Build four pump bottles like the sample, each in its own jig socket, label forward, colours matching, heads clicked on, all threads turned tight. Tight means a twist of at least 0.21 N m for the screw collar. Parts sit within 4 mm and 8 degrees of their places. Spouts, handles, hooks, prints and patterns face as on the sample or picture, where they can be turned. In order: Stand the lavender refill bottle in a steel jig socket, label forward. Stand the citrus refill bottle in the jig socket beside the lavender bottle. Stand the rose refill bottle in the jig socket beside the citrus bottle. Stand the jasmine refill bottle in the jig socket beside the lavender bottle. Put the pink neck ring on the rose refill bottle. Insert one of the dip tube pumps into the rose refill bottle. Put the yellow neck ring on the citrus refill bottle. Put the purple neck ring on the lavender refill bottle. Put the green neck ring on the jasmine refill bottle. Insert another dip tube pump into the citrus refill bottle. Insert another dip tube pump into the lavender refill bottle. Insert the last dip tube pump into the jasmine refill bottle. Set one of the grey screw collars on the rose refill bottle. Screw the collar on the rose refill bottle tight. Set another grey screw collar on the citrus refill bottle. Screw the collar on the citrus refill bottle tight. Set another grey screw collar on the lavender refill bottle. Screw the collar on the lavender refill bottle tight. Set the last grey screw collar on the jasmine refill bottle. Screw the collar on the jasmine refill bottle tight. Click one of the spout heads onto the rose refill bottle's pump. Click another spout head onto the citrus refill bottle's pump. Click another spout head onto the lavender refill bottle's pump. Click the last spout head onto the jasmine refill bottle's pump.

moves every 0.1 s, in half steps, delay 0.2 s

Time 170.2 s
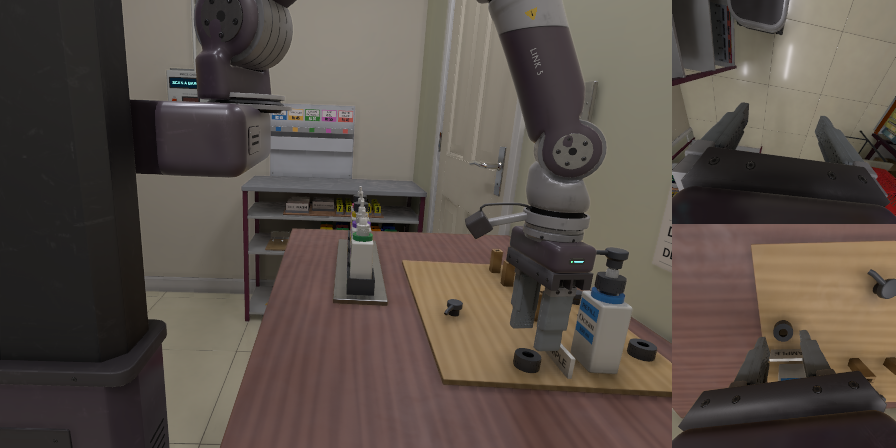C514 R563562369499600500488500599044e531444380 L358509499500600499400500500094e365403450

R497508499
R496520500
R496528500
R496532500
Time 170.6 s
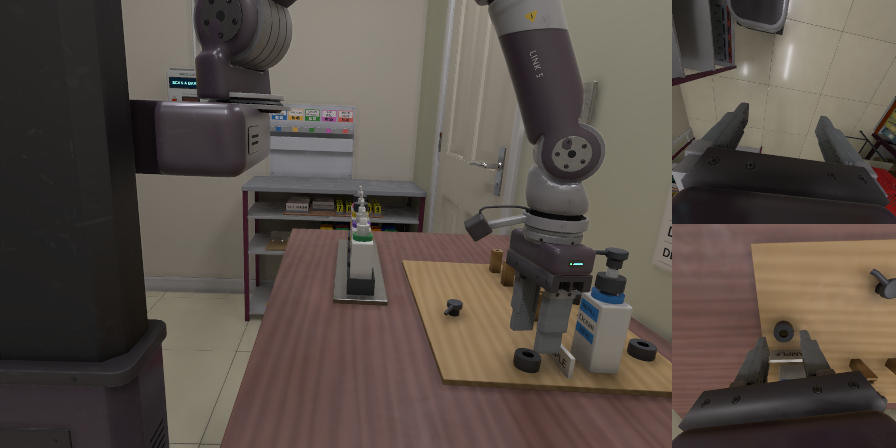C514 R563564369499600500488500599044e531446380 L358509499500600500400500500094e365403450

R497528499
R497520499
R497512499
R498506501
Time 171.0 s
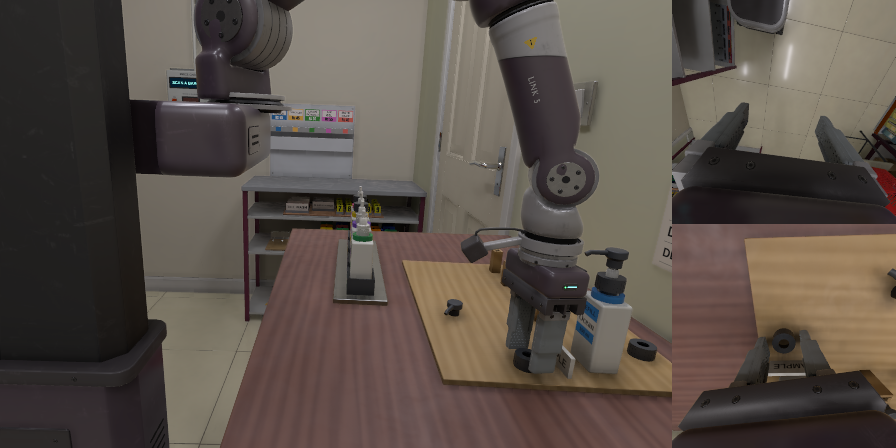C514 R563570369499600500488500599044e533451379 L358509499500600500400500500094e365403450

R498504501
hold
hold
R497496499499500498460
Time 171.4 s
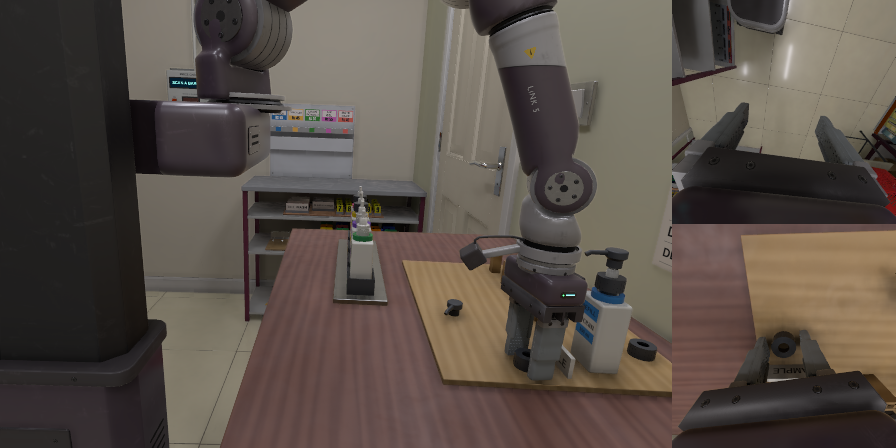C514 R563572369499600500488500599044e533452379 L358509499500600500400500500094e365403450

R497496499499500498460
R498498501500500500470
hold
hold
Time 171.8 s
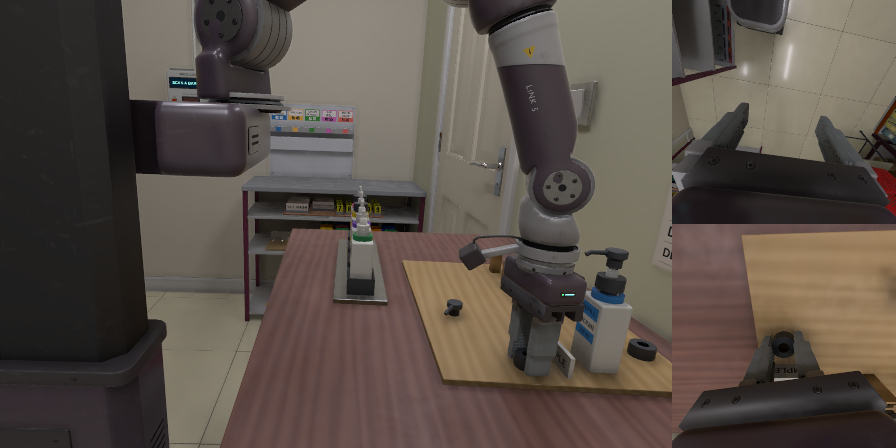C514 R563572369500600500488500599029e533452379 L358509499500600500400500500094e365403450

hold
R492480507500486500500
R486462519500468500500
R470448544500438500500
R456444567500410500500
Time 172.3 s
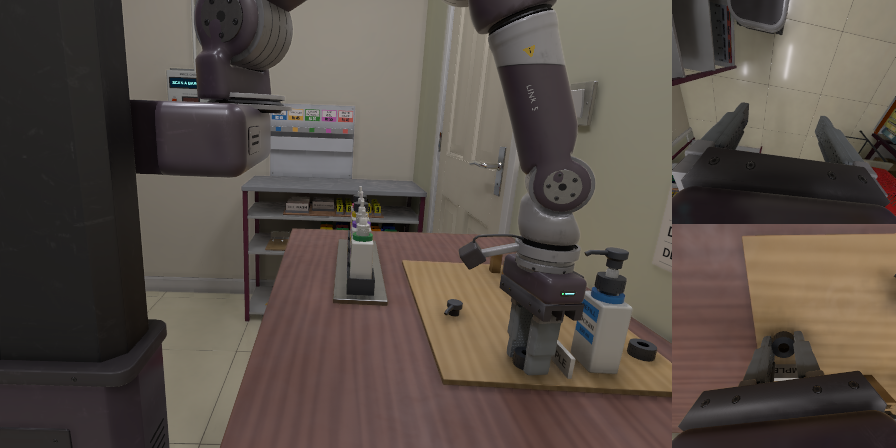C514 R562568371500600500477500597029e532448381 L358509499500600500400500500094e365403450

R448444579500394500500
R446444584501390502500
R446446586501390502500
R446450584501390502500
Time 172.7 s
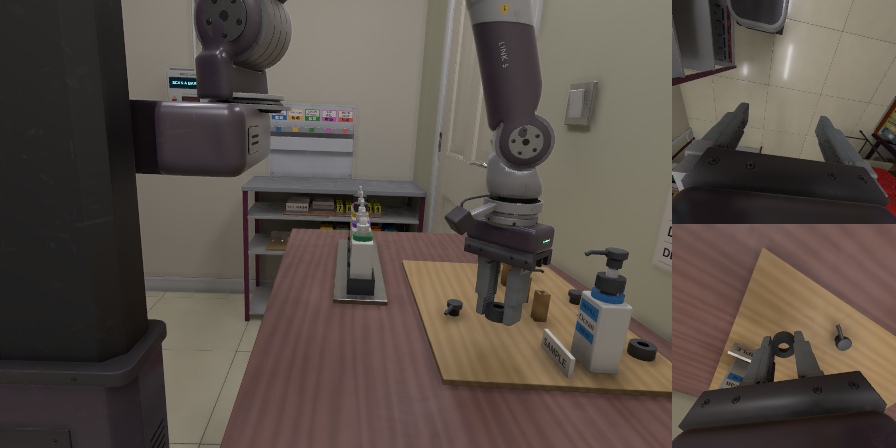C514 R551556387501600499417501556029e526433392 L358509499500600500400500500094e365403450

R444452585501390502500
R443450588501388502500
R443452588501390502500
R443452588501388502500
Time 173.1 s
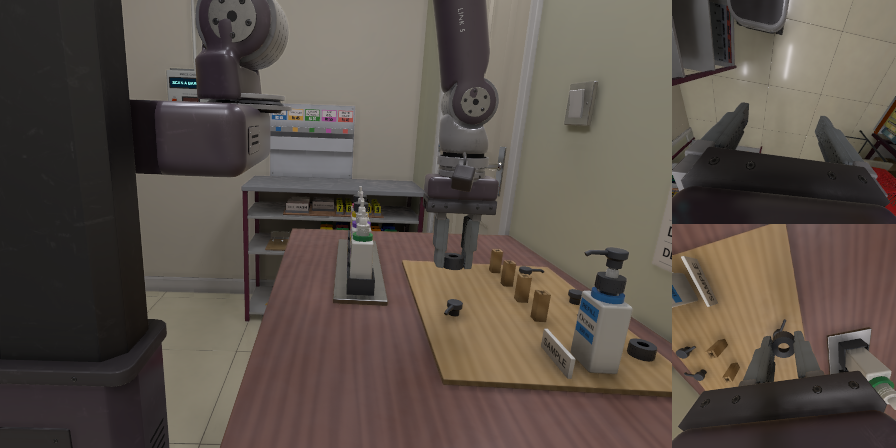C514 R540545405501600499402501478029e518421405 L358509499500600500400500500094e365403450

R443454588501388504500
R443458588501390504500
R443460588503390501500e441470545
R443462590503390501500e439474542
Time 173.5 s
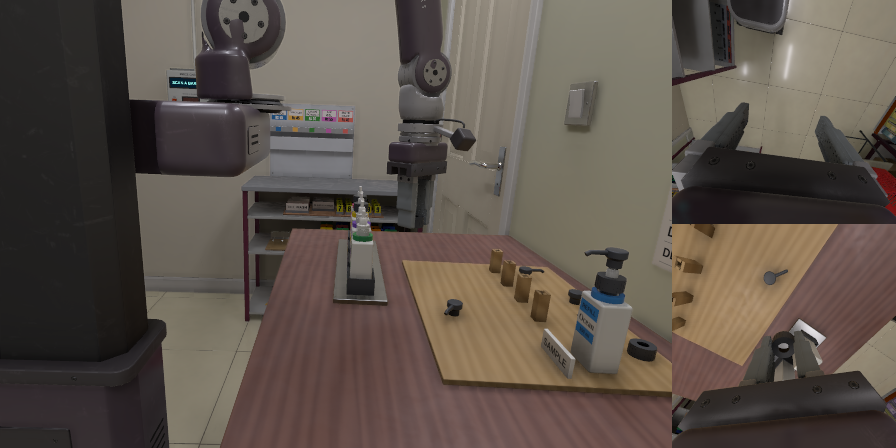C514 R527535424500600499450499413029e506412417 L358509499500600499400500500094e365403450

R445470587501396504500e449480540
R449480581501406504500e461490537
R463498558503428501500
R477510535503450501500
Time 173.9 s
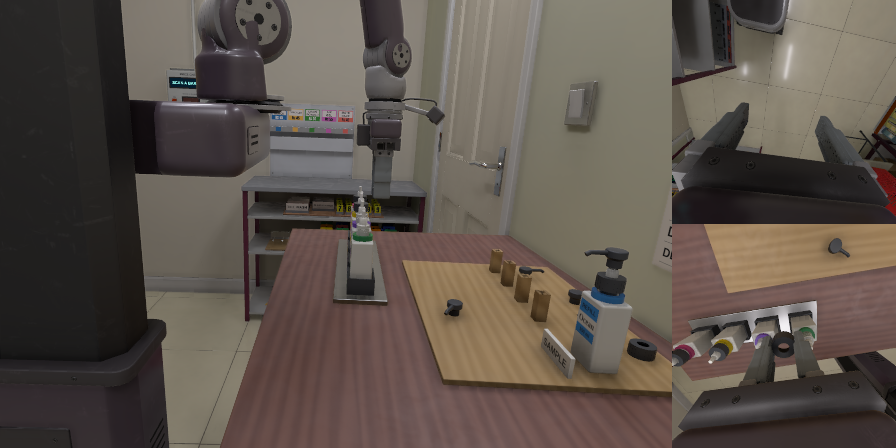C514 R517530440501600499517499402029e495407426 L358509499500600500400500500094e365403450

R490510517503474501500
hold
hold
hold
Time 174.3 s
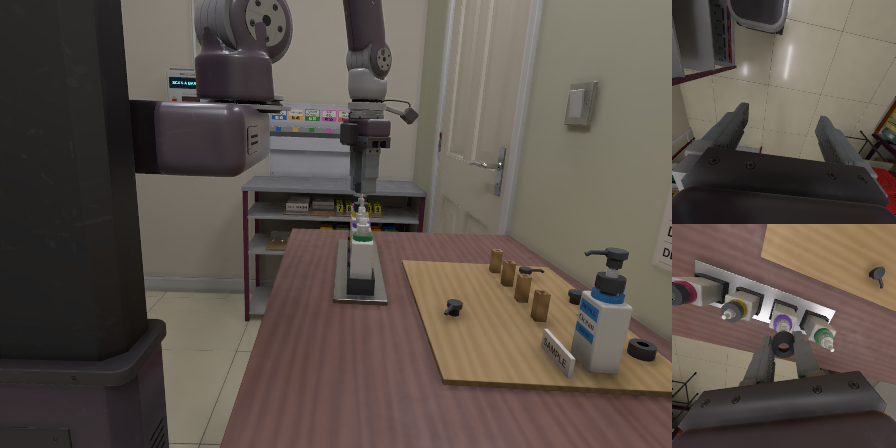C514 R513531447500600500547500412029e494409429 L358509499500600499400500500094e365403450

R499516498
R499534498
R501540497500500500500
R501534497
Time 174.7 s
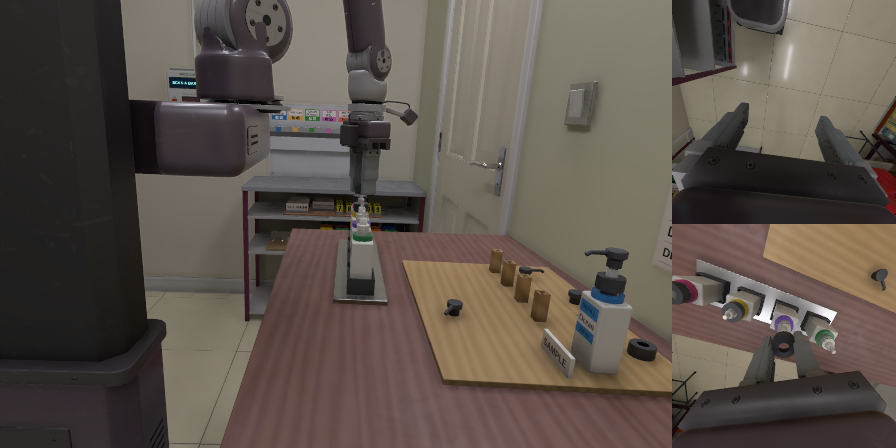C514 R513534447500600500547500412029e496411431 L358509499500600499400500500094e365403450

R499524498
R497516497
R499510498
R499508498
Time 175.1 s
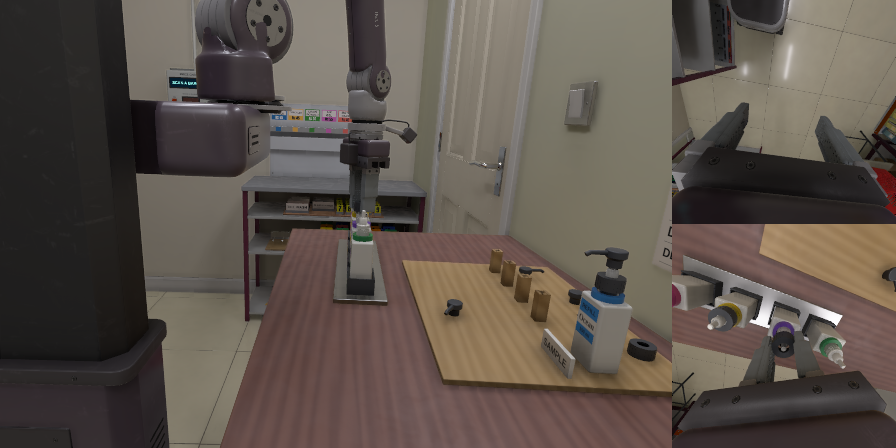C514 R513541447500600500547500412029e500416434 L358509499500600499400500500094e365403450

R499504498
hold
hold
R499502496500512500500
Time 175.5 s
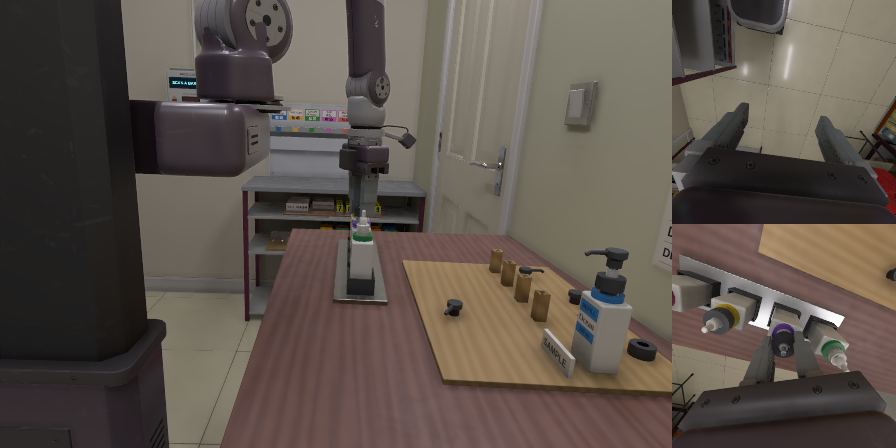C514 R513542447500600500547500412029e500417435 L358509499500600499400500500094e365403450

R499504498500530500500
R499502498500562500500
R499500498500596500500
R499500498500612500500
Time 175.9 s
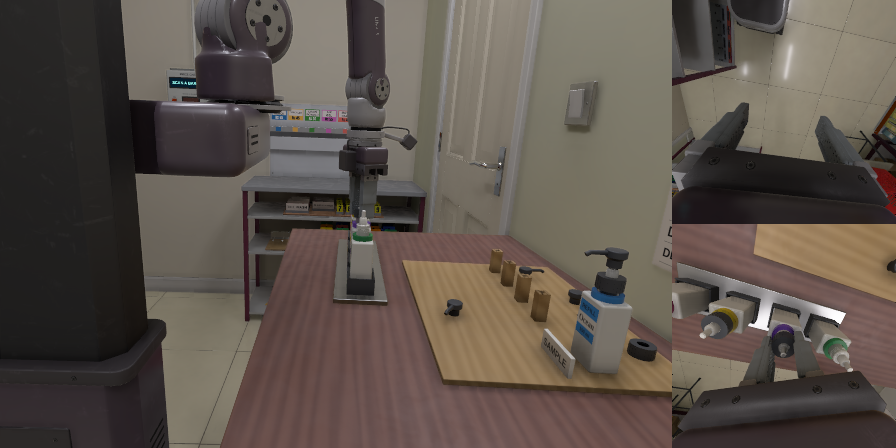C514 R513543447500600500524500403029e501418435 L358509499500600499400500500094e365403450

R499500498500614500500
R499500498500614500500
R499500498500614500500
R499500498500614500500
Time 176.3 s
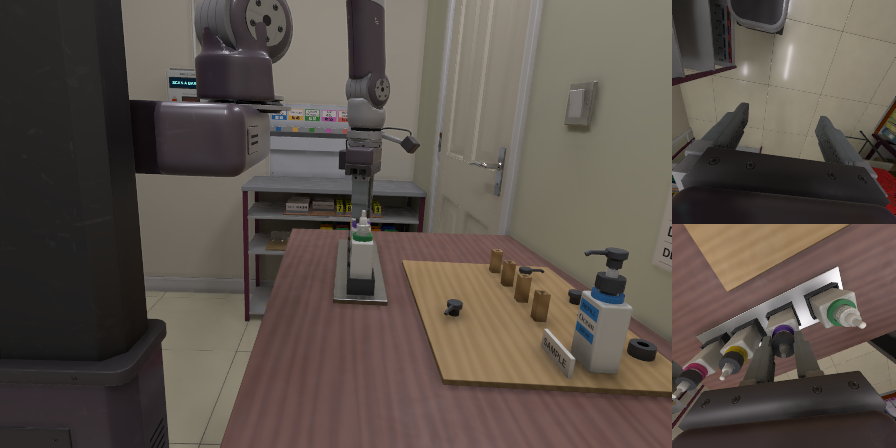C514 R513543447500600500452500412029e501418435 L358509499500600499400500500094e365403450

R499500498500614500500
R501500497500614500500
R501500497501614502500
R501500497500614500500
